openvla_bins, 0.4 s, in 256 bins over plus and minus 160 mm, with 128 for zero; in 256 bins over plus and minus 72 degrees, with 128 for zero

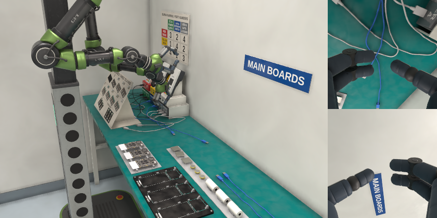R 67 -244 1381, 91 -31 26, -18 -88 -44, 21, tips 0 -20 129, 12 18 131, -12 19 131. L -7 -21 1730, 2 93 37, 73 -26 63, 21, tips 0 20 129, 12 -18 131, -12 -18 131. Base. Camera 1557, 0 -93 -38

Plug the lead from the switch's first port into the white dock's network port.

128 128 128 128 128 128 42 128 128 128 128 128 128 128 128 128 157 176 79 130 150 138 43 128 128 128 128 128 128 128 128 128 128 128 128
